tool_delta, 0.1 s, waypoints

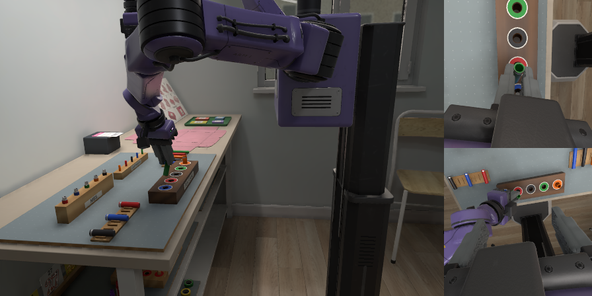R -214 6 899, 0 100 0, 13 0 99, 94. L -164 268 874, 14 90 41, 95 0 -32, 14. Base. Camera 1183, -1 26 96, 100 3 0

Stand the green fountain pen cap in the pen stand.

R500500500 L542498516513521478486 B500500500
